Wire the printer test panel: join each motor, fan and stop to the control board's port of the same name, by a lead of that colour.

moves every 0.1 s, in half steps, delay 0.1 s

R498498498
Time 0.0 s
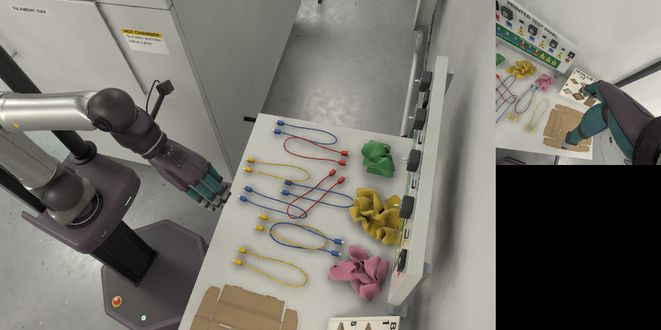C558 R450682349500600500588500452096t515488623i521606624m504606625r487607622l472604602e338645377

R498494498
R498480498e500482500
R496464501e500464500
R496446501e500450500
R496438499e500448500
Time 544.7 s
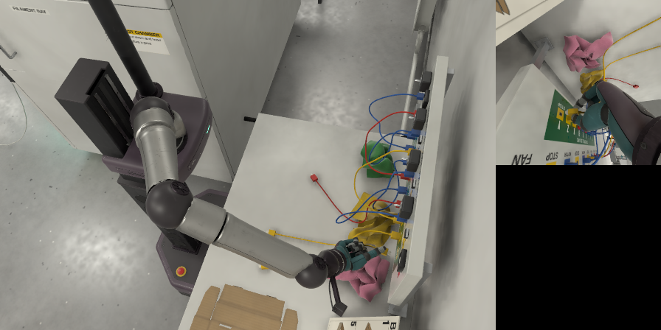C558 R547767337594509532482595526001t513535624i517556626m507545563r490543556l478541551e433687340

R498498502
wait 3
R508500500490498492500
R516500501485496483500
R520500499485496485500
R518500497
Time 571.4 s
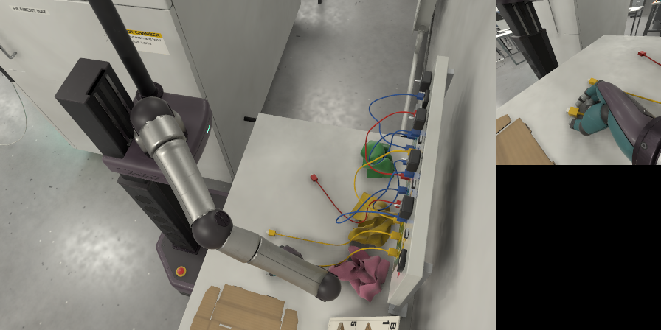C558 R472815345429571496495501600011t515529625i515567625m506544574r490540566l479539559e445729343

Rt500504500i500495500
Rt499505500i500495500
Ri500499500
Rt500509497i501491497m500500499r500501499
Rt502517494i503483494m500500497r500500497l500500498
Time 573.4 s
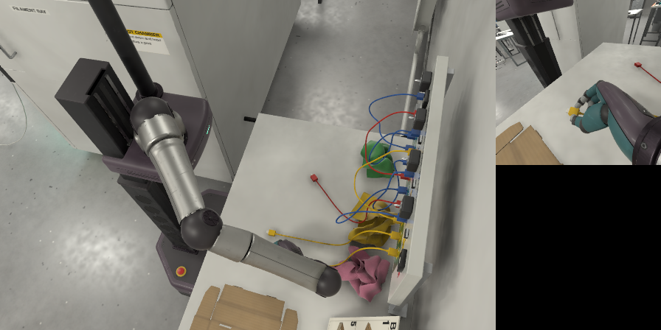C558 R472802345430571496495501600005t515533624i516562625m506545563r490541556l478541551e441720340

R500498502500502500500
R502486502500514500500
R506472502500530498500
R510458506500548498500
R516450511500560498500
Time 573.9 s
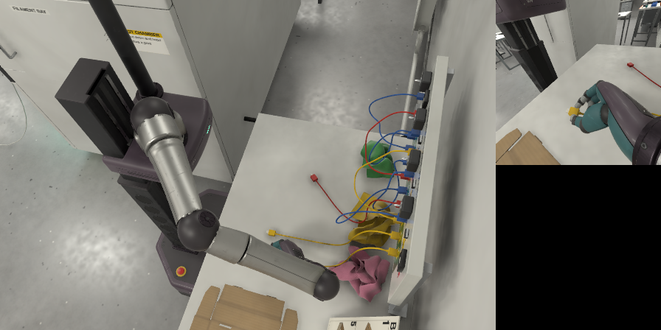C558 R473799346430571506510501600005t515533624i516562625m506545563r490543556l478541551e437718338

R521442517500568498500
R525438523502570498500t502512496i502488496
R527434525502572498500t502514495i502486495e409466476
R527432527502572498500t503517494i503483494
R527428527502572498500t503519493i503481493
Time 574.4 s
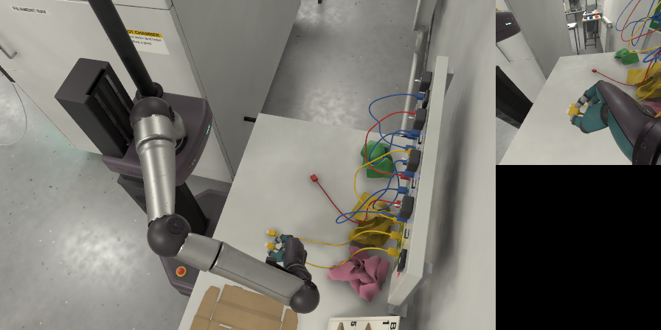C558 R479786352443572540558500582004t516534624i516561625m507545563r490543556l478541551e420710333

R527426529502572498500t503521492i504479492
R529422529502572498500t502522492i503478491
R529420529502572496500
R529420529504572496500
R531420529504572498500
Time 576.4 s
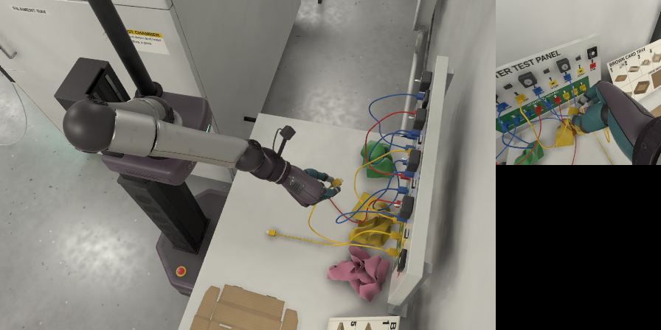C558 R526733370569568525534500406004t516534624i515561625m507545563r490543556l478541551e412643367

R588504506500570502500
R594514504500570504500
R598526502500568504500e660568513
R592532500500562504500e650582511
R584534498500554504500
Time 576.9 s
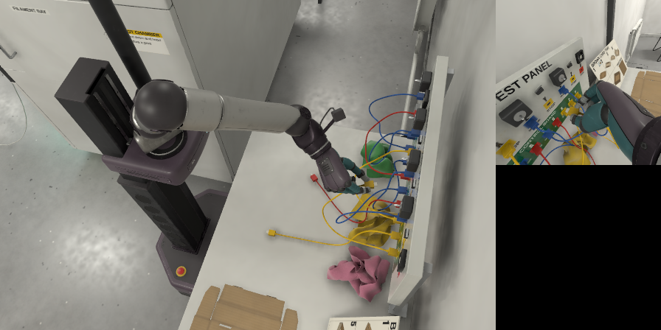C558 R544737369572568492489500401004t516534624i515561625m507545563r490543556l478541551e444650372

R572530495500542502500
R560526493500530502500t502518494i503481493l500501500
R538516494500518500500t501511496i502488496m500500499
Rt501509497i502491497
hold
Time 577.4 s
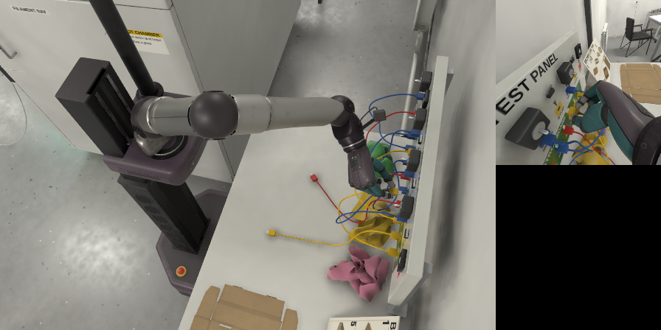C558 R556742368568570477467500405005t516533624i516561625m507545562r490543556l478542551e460662376

hold
Ri501490497
hold
hold
hold
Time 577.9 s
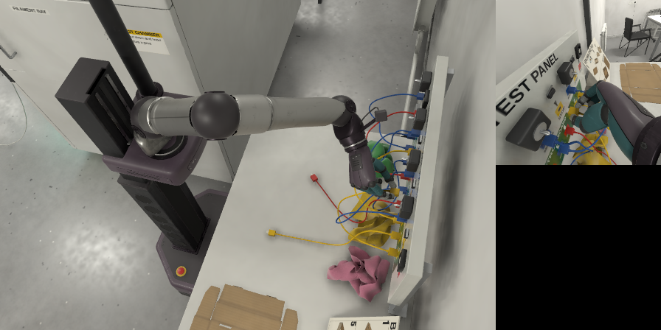C558 R556742368568569476467500405005t516533624i516561625m507545562r490543556l478542551e460662376

hold
R498498498
hold
hold
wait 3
R506500496498498506500t501508498i501491497
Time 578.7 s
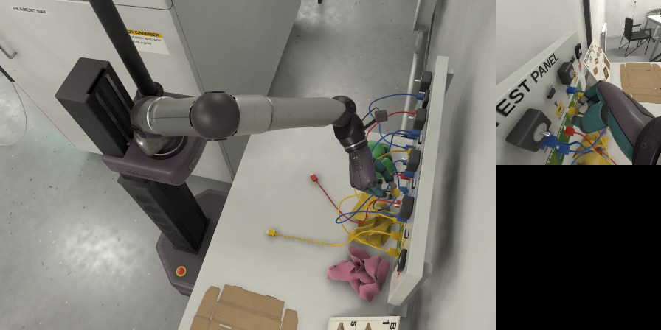C558 R556742367568569477467500405005t516533624i516561625m507545562r490543556l478542551e460662375

R516500493496496510500i501492498
R522498491496498510500t501507498
R520498493498500504500m500500501
R514498493506502498500
R510496494510502496500i501493498
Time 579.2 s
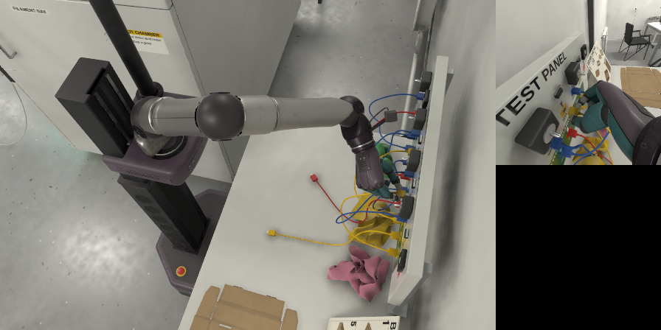C558 R560742366565572476468497405005t516533624i515562625m507545563r490543556l478542551e462664376

R504496494510502496500
hold
Rt501506499m500500501r500500501l501499500
Rt501508498i501491497
Rt502510498i502489497
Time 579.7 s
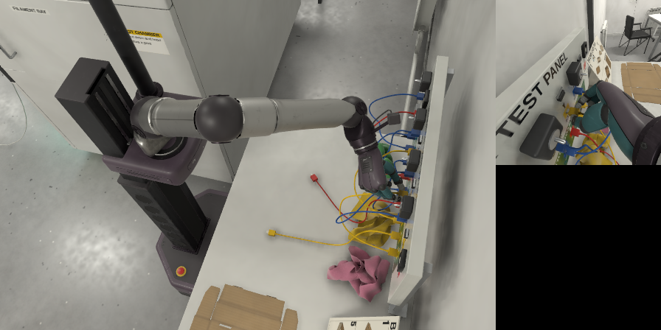C558 R561741366566572479467502405005t515533624i515561625m507545563r490543556l478541551e462664375

Rt502512496i502488496r500500499
Rt502514496i502487496m500500499
Rt502515495i502485495
Rl500501500
hold
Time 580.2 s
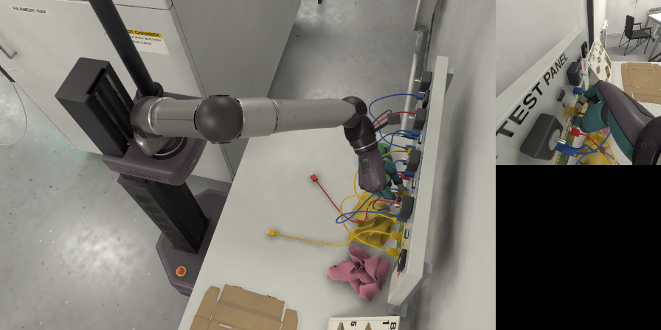C558 R561741366566572479467502405004t515534624i515561625m507545563r490543556l478541551e462664375

R500498500
R504500500496502500500
R508500500492504502500
R508502500
R506502500496504502500
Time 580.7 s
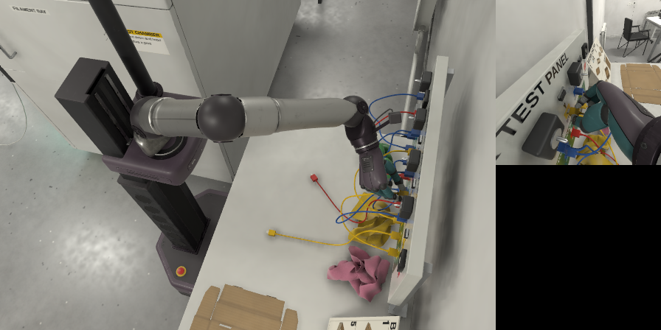C558 R562741366565572476466499406004t514534624i515561625m507545562r490543556l478542551e464665377

hold
R502500498
Rt505514495
hold
hold
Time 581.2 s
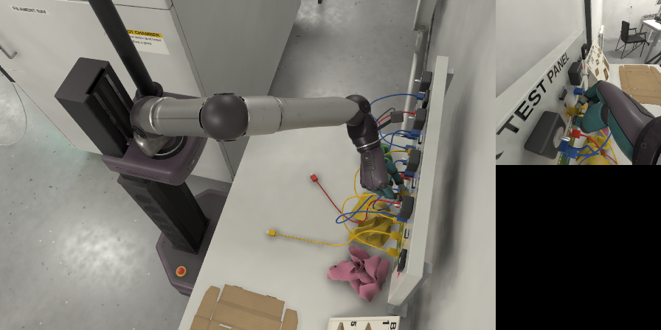C558 R562742366564572474465498406004t514534624i515561625m507545562r490543556l478542551e464666377

hold
hold
R504500496502500498500t505519493i504480492
R506500496t505520493i504479492
R510500496
R512500497502500500500i503478491
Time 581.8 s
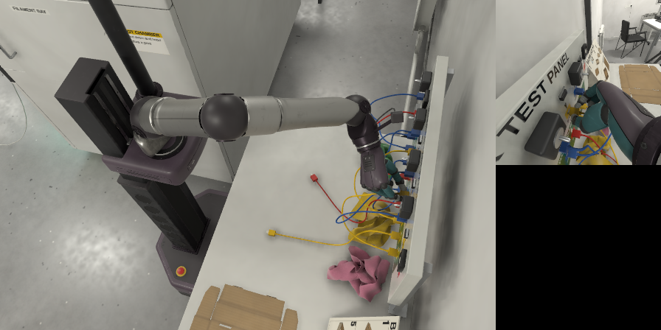C558 R562742365565572475465499407003t514534623i517561625m507545562r490543556l478542551e464666377

R514500497
R512500497500502498500
R512500497
R510502498500500498500
R504500498500496500500t508519493
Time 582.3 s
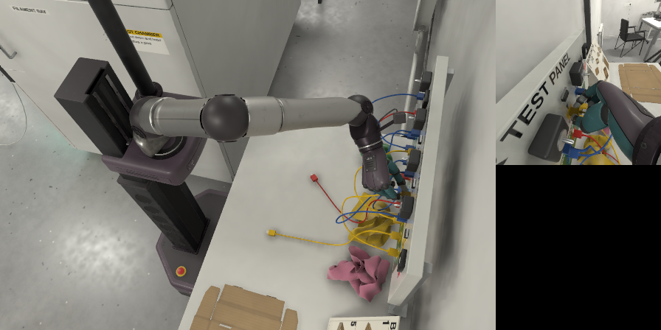C558 R563742365564572474463500407003t513535623i519561625m507545562r490543556l478542551e465667377

R498500500500494500500
R498500500500494500500
hold
Rt508520493
hold
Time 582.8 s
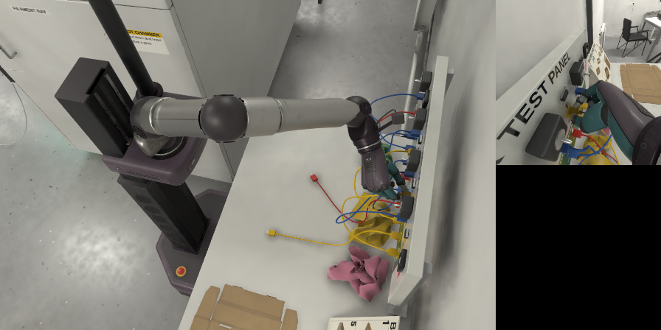C558 R563742365565572477466500406003t515535623i519561625m507545562r490543556l478542551e464666376

hold
R498498500
hold
hold
hold
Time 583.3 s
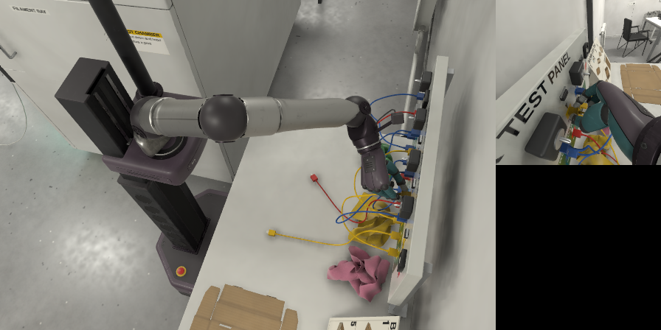C558 R562742365565572477466500406003t517534624i520561625m507545562r490543556l478542551e464665376

R498498500
hold
Rt507520492i500477490
hold
Ri501478491
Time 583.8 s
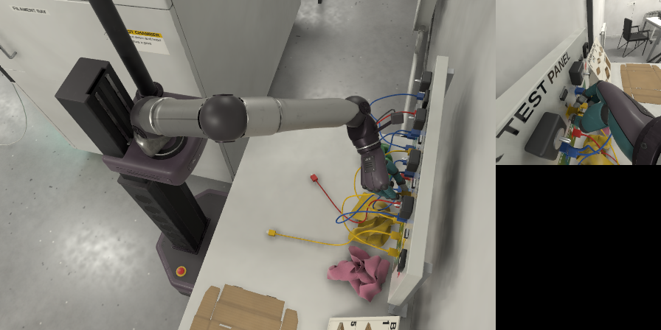C558 R562742365565572477466500406004t518534624i517561625m507545562r490543556l478542551e464665376

Rt506521492i503480492
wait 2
R496498498t505517494i503484494
Rt502507498i501494498
Rt500499500i500501500
Rt500497500i499503500
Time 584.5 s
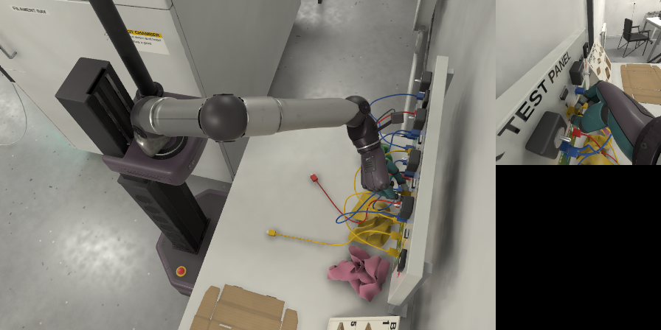C558 R562742365565572477466500406005t518532624i516561625m507545562r490543556l478542551e464665376

Rt500496500i499505500
Rt499492500i499509500m500500502r500499502l500500502
Rt498493500i500506500m500499507r500498506l501498505
Rm500499506r500499504l501498506
Rt498499500i500501500m500500506l500499503
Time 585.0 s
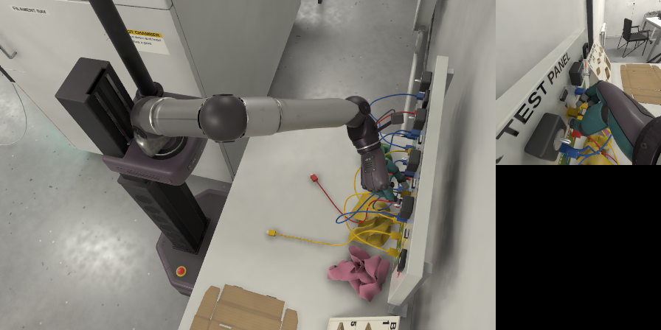C558 R562742365565572477466500406018t516523624i515570625m507544568r490541561l479540555e464665376

Rm500500506r500498503l500500502
R496498500r500498504l500500502
R490488502
R480474505500498500500r500500502
R464462508500488500500l500499501
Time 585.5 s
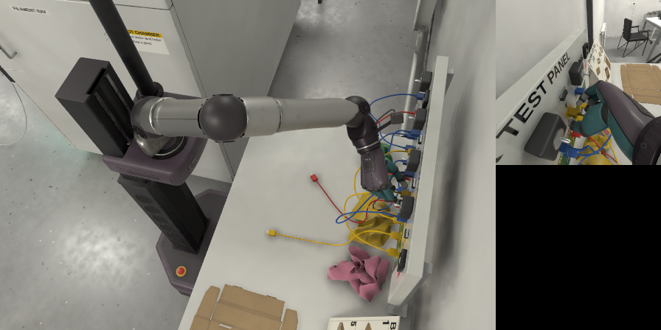C558 R562741365565572477466500406018t515523624i515570625m507543574r490539564l478540558e462664376

R445458514500474500500r500501501
R427460515500456502500r500501501
R413462518500442502500l501500501
R403470518500432504500
R401480520502428504500e354432490
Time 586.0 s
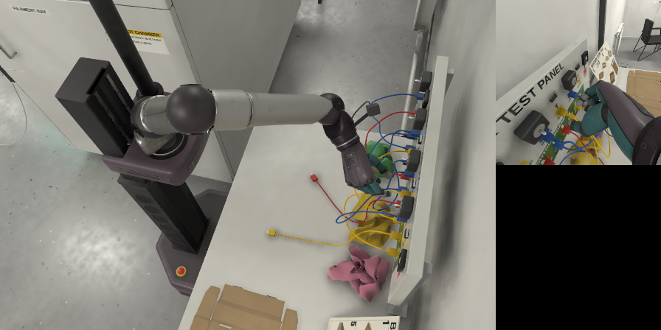C558 R549733369569573495493499400018t515523624i515571625m507543574r490540566l479539559e441648373

R401492518502428504500e360448492
R405504518502428502500e370466488
R407516516502426502500e379488475
R409524514504426502500e386514453
R413532510504426502500e393538433
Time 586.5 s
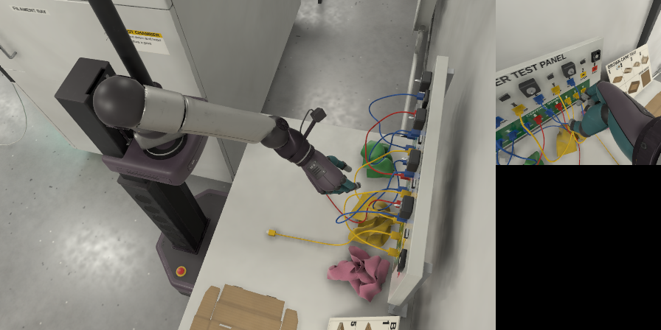C558 R526733375558574534550501414018t515523624i515571625m507543574r490540566l479539560e413641369

R418540508504426502500
R424548505504426500500
R428556503504426500500
R434562501506428500500
R438568499504428500500
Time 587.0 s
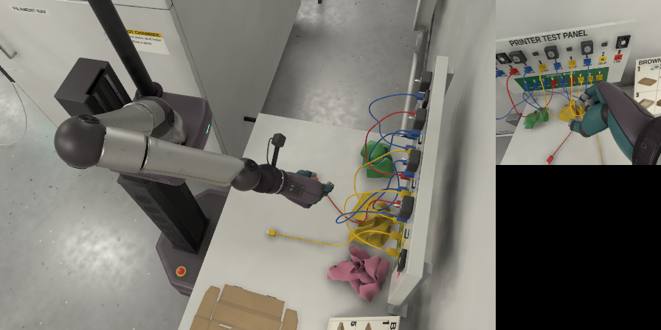C558 R510743377533574559585503448018t515523624i515571625m507543574r490540566l479539560e397655353

R444574498504428500500
R448580496504428500500e527576443
R452586496504426500500e544582446
R456588494504426500500e558582453
R462590492504428500500
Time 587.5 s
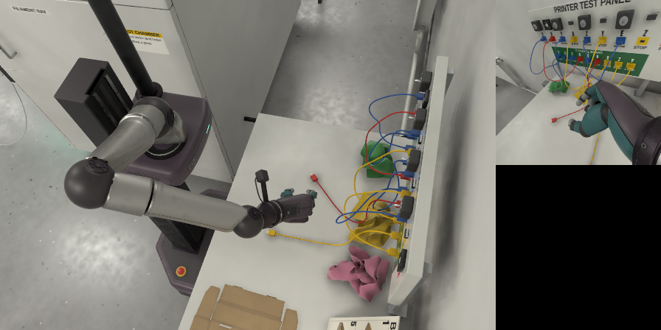C558 R497760377497572570600504500018t515523624i515571625m507543574r490540566l479539560e402672341

R466592490504428500500
R472594491502428500500
R476596489502428500500
R483594487502428498500
R487594487502428498500
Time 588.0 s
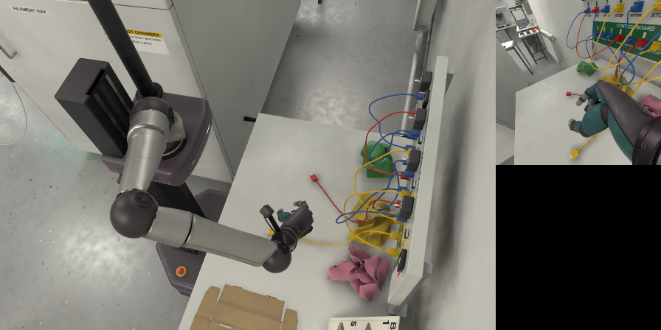C558 R490780374462570560586503552018t515523624i515571625m507543574r490540566l479539560e421693335

R493590486502426498500
R497588486500428498500
R501578488500434498500
R500566492500442498500
R498550496500452498500
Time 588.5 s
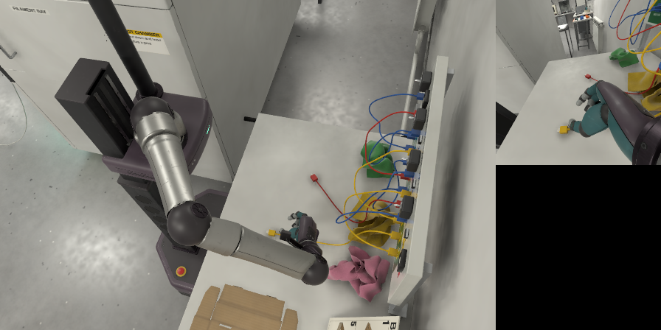C558 R488799370437570534548500588018t515523624i515571625m507543574r490540566l479539560e443711340

R498538500500460498500
R498524502498474498500
R498512502498486500500
R498502502498494500500
R498500502
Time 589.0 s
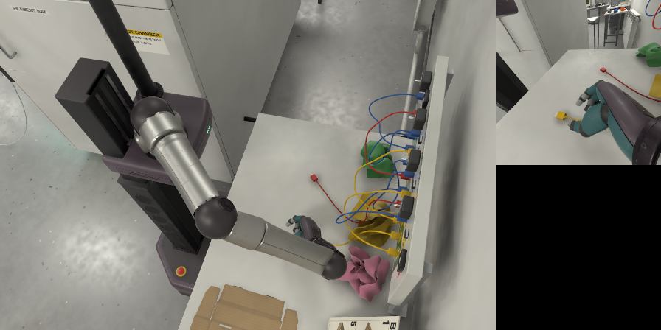C558 R487806369432571519527500596018t515523624i515571625m507543574r490540566l479539560e451716345

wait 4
R500498502
hold
hold
R474508509
R447518516502502500500
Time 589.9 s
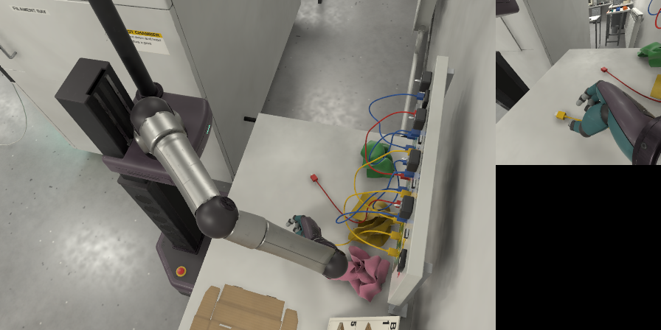C558 R487806369432571518526501597018t515523624i515571625m507543574r490540566l479539560e451716345

R435524517
R445524514
R468528509
R484530507
R494528504e496528500
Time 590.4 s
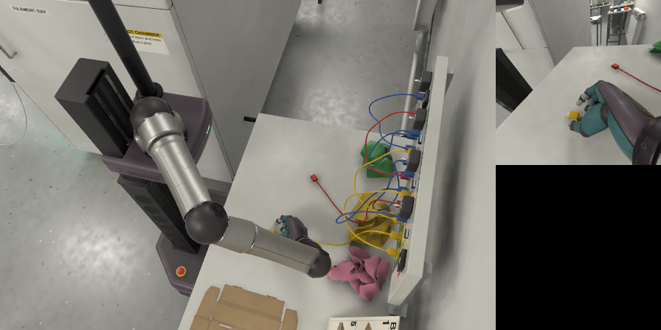C558 R477813372432571519527500596018t515523624i515571625m507543574r490540566l479539560e445717342

R498520502e496524500
Re498516500
R500504500
hold
hold
hold
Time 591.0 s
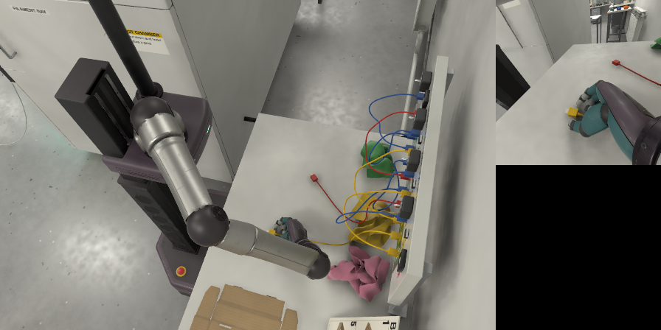C558 R477815372432571519527500596018t516523624i515571625m507543574r490540566l479539560e445720342

Rt499505500i500496500
hold
Rt499505500i500496500
Rt499505500i500496500
Ri500496500
Rt499505500i500496500
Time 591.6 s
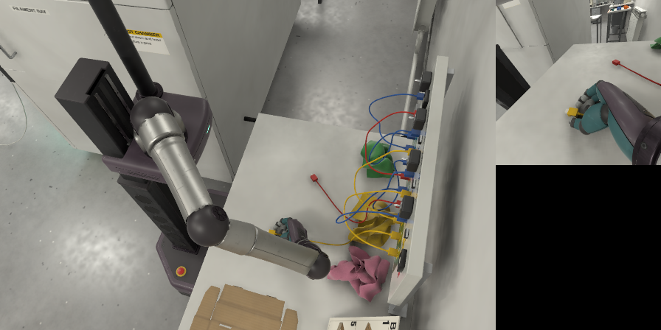C558 R477815372432571519527500596009t516530625i515565625m507543574r490540566l479539560e445720342

Rt499505500i501496500
Rt499505499i501496500
R498492502i500497499
R498478502t500512496i502489496m500500498r500500498l500500498
R498454502t501513496i502487496m500500497r500500497
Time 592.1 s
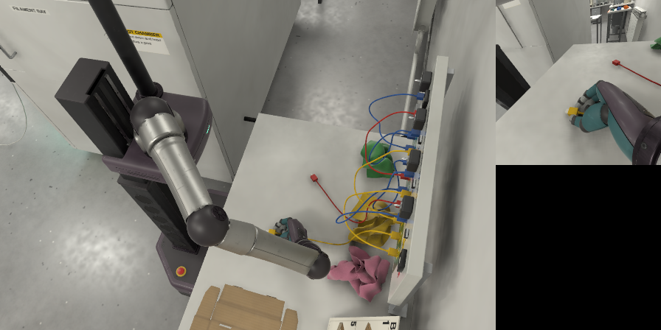C558 R477813372432571519527500596004t516534624i516562625m507544573r490540565l479539559e445719341

R498428502t500511497i501489497m500500497l500500497
R498428500m500500497r500500497
R498450500m500500497r500500497l501500498
Rm500500497l501501498
Rm500500497r500500497l501501498
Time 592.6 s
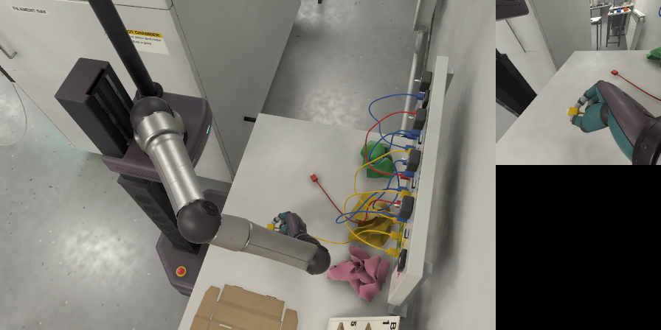C558 R477803372432571519527500596004t515533624i515562625m507544568r491540561l479540555e442709340

Rt501511497m500500497l500500498
Rm500500497r499500497l500500498
R502492500500508500500
R506478496500520502500m500501497r500501498l500501498
R514462493500538502500
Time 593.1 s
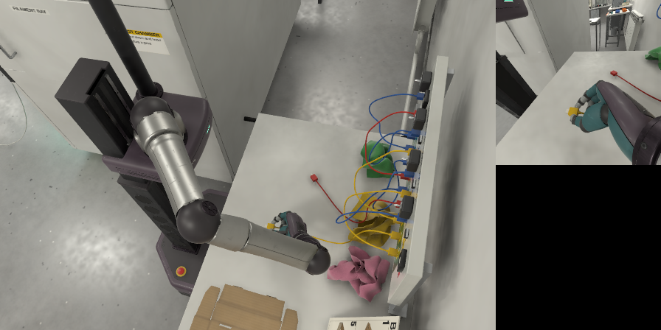C558 R477801372433570522531500595004t515534624i515562625m507544564r490540558l479541552e441709339

R523452487500554504500
R529446481500566506500r499501499l500501499
R533444479500572506500
R533440479500572506500t501513496i502487496r499502499
R533434479500572504500t501511497i502490497
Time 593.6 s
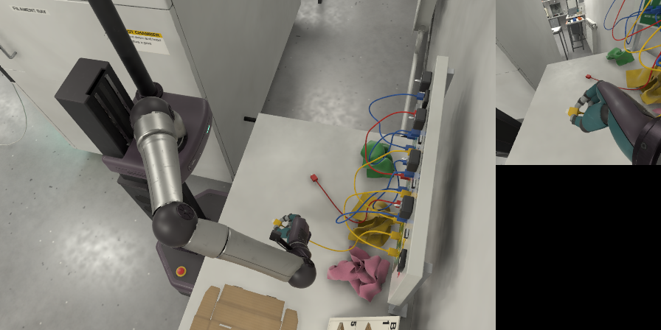C558 R484790369447568551571502571004t515534624i515562625m507545563r490542556l478542551e428700335

R531430479500572504500t501513496i502487496
R529426479500574504500t502516495i503485495
R527422479498574504500t502518494i503483494
R527418479498574504500t502520493i503481493
R525416481498572504500t502522491i503478491
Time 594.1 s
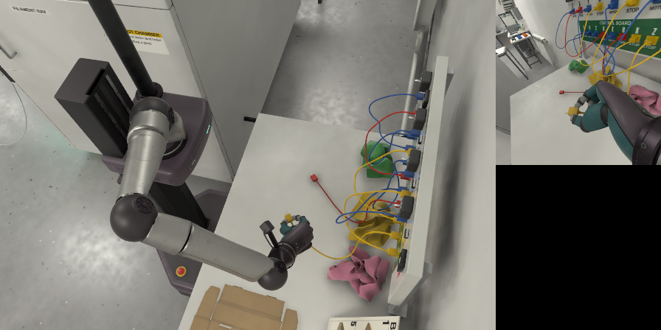C558 R492774365479568571597506523004t515534624i516562625m507545563r489543556l478542551e410685336

R525414481498572502500t502520493i502480493e421420530
R525414481496572502500t502517494i503483494e426420539
R525414481496572502500t501510497i502489497
R525416481496572502500
R527418481496572500500t501510497
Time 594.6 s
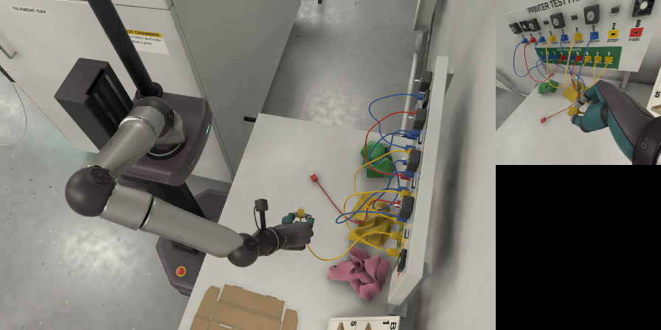C558 R500756360517569570595508470004t515534624i516562626m507545563r489543556l478542551e395667345

R529422481496572500500t501511496i501488496
R533426479496572500500t502514496i502485495
R537432480496572500500t502511496i502488496
R541440478496574498500
R547448476494574498500
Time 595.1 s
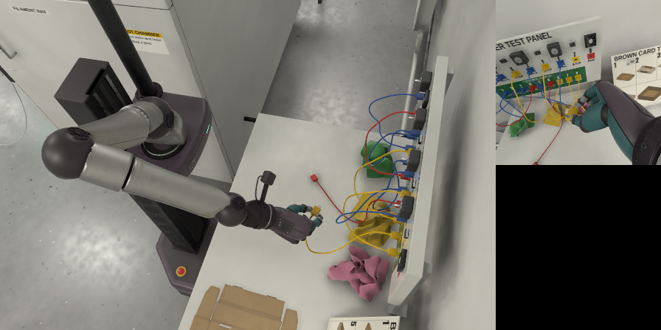C558 R509740354550571549565506425004t516534624i516562625m507545563r489543556l478542551e393652357

R551458474494572498500t501514496i502486496
R561468473494572496500t501517495i502484495e583470528
R569482471496572496500t502519493i503482493e600490510
R580496468496574496500t502521493i504479492e621514491
R588510466496574496500t502523491i504477490
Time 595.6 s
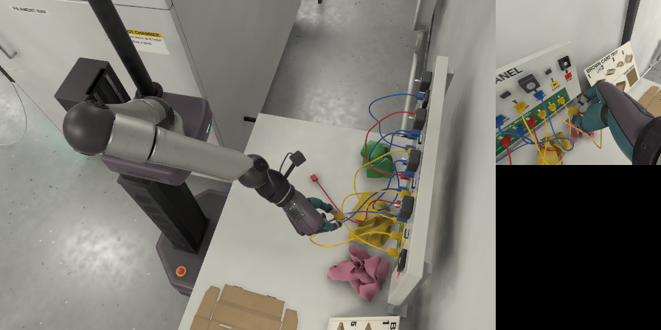C558 R525734345571570509511502401004t516534624i516561625m507545563r489543556l478542551e410646362

R592524468496568496500
R589532472496562494500
R581534476496552496500i504478491
R573530479496542496500
R555522484498528498500
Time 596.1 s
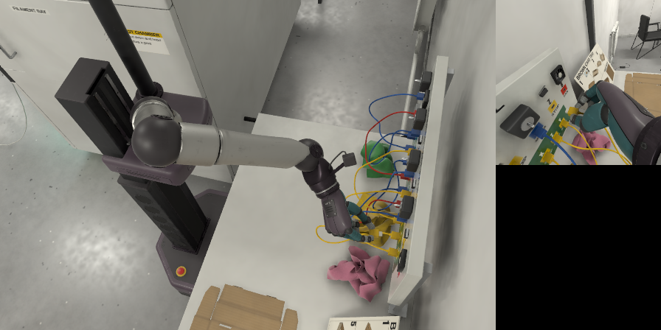C558 R542740338571568481473501404004t516534624i515561625m507545563r489543556l478542551e439659359

R530512491498516498500t502520493i504481493
Rt501513496i502488496
R500500500t500510497i501490497
Re500508494
hold
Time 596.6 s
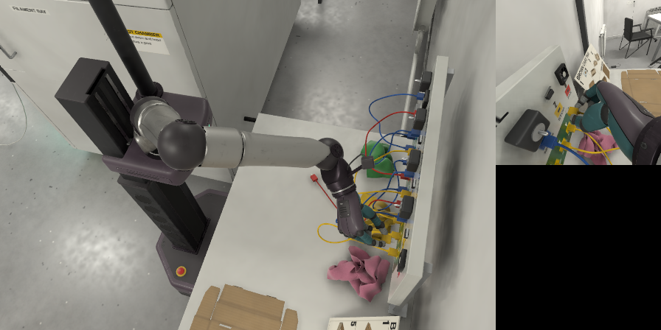C558 R546741337570567475466500406004t515534624i515562625m507545563r489543556l478542551e445663360

hold
hold
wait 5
R508498498500498504500
R518498495498498508500t501509497i502491497
R524498493498500508500
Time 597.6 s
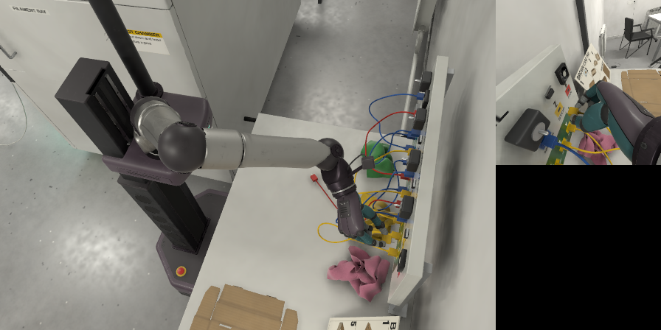C558 R547742337569568475467500406004t515534624i515562625m507545563r489543556l478542551e445664359

R522498493500502504500t501508498
R516496495506502498500i501492498
R510496494510502496500
R504496496
hold
